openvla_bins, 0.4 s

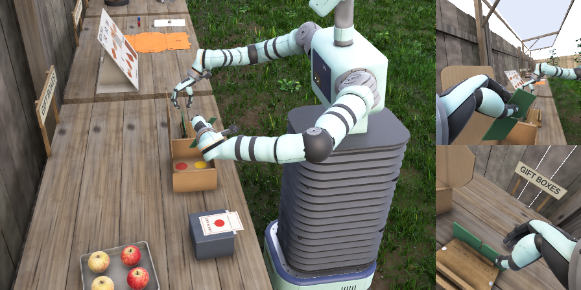R -137 -157 1847, 4 95 30, -99 9 -14, 26, tips 12 20 104, 17 59 105, 3 59 105. L -39 -63 1505, 19 4 98, 71 69 -17, 0, tips 13 -31 104, 18 -43 105, 3 -42 105. Base. Camera 1008, 1 -83 -56

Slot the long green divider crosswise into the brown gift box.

124 129 135 144 126 131 84 128 128 128 128 128 128 128 128 128 129 133 120 115 129 140 0 128 128 128 128 128 128 128 128 128 128 128 128
